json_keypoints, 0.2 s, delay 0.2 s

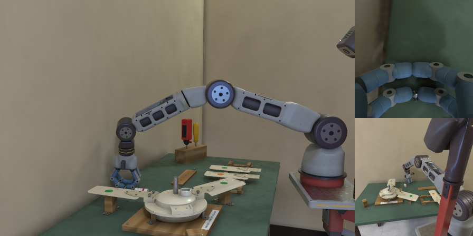R 1066 28 802, 7 -21 -98, -100 2 -8, 0, tips 19 -8 130, 18 5 131, -18 12 130, -18 -10 131. Base. Camera 702 1385 1264, 11 -99 -13, -99 -11 0
{"arm": {"points": [1057.4, 53.3, 919.5, 1075.5, 28.0, 803.2, 1055.6, 28.5, 801.7], "thumb": [18.5, -7.9, 130.5], "index": [18.4, 4.6, 130.6], "middle": [-18.4, 12.2, 130.1], "ring": [-18.4, -10.0, 130.8]}, "base": [0.0, 0.0, 0.000]}

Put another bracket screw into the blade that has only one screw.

{"arm": {"points": [1057.3, 53.3, 942.2, 1075.4, 27.7, 826.0, 1055.4, 28.2, 824.5], "thumb": [18.5, -6.8, 130.1], "index": [18.4, 0.9, 128.7], "middle": [-18.4, 8.7, 129.4], "ring": [-18.4, -6.3, 129.5]}, "base": [0.1, 0.0, 0.000]}
